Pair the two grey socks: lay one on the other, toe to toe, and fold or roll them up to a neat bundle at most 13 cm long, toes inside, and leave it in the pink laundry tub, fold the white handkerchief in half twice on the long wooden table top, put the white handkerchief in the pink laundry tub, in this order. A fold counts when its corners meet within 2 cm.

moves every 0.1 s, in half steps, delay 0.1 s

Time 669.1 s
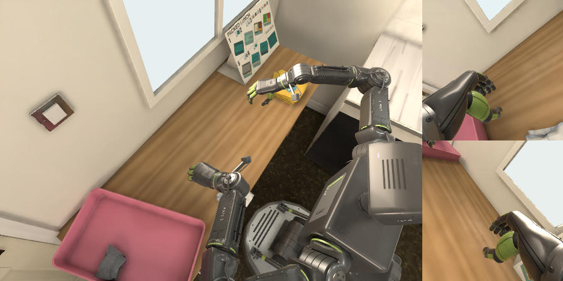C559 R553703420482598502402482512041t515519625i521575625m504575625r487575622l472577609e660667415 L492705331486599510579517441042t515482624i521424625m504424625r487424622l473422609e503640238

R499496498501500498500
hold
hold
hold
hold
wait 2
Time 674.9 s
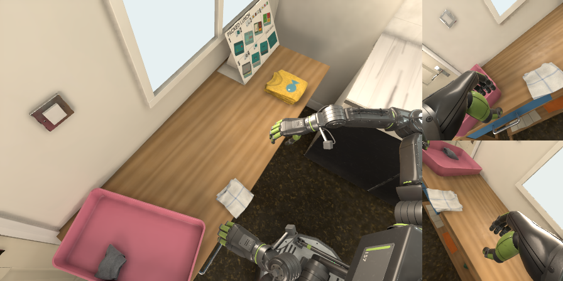C559 R570702368483599502402483512041t515519625i521575625m504575625r487575622l472577609e677667364 L520709282475595518576531443044t515483624i521424625m504423625r487423622l473421610e525721209

L576544525521500527500
L567552528523498528500
L552562530523498530500
L538566532523500530500e533534479
L530566532523500530500e529528479
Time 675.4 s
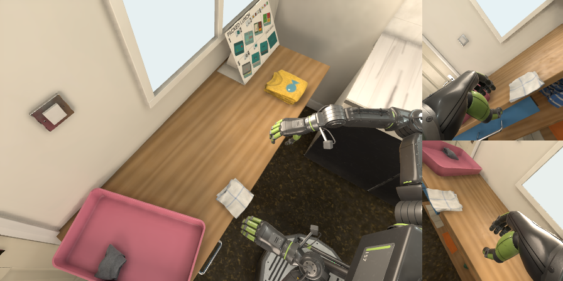C559 R570703369483599502402483512041t515519625i521575625m504575625r487575622l472577609e677667364 L539722291452580535564560452044t515483624i521424625m504423625r487423622l473421610e535733209

L524562530521500527500e529526488
L522556525518500522500e526522495
L517546522515500519500e522516502
L514536517512500516500e517512505
L511528512509500511500
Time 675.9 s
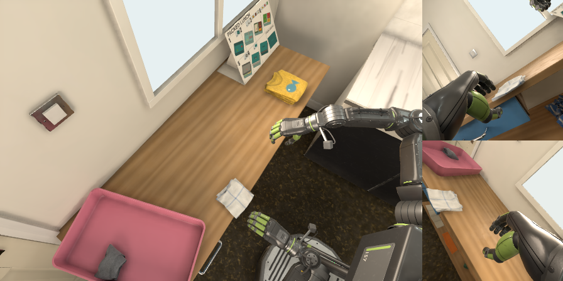C559 R570702369483599502402483512041t515519625i521575625m504575625r487575622l472577609e677667364 L546738299435559548547581465044t515483624i521424625m504423625r487423622l473421610e542740206

L507516506505500506500
L501502502501500502500
hold
L499498498
L497498497t500495500i500504500m500505500r500505500l500503500
